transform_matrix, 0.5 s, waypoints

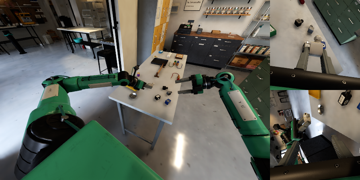R 637 84 1067, -28 85 -44, 13 -42 -90, 75. L 595 267 1012, 69 -52 -51, -42 -86 30, 26. Camera 123 51 1430, 61 44 -66, 59 -81 0
right matrix: 0.950 0.135 -0.281 0.637 0.311 -0.419 0.853 0.084 -0.003 -0.898 -0.440 1.067; gripper: 0.075
left matrix: 0.590 -0.422 0.688 0.595 -0.011 -0.857 -0.516 0.267 0.807 0.297 -0.510 1.012; gripper: 0.026

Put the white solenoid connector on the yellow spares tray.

right matrix: 0.949 0.135 -0.284 0.648 0.314 -0.419 0.852 0.051 -0.004 -0.898 -0.440 1.084
left matrix: 0.667 -0.086 0.740 0.627 0.101 -0.974 -0.204 0.365 0.738 0.211 -0.641 0.998; gripper: 0.000
